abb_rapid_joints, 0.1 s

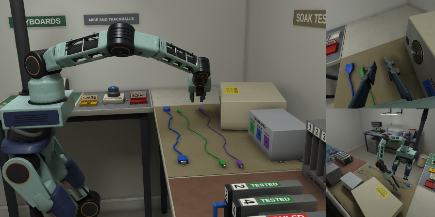R joints -147 -72 -123 74 -4 48 91, 657 184 76, 8 77 -64, 99 -10 0, 29. Torso joints 380. Camera 387 -1313 481, 7 96 -28, 100 -8 -3
MoveAbsJ [-146.9,-72.4,-122.7,74.2,-3.9,47.9,91.4], vmax, fine, tool0;
g_MoveTo 29.2;
Set_torso [380.0];

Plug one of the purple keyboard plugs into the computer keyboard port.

MoveAbsJ [-152.2,-76.4,-123.7,66.3,-4.7,49.7,91.1], vmax, fine, tool0;
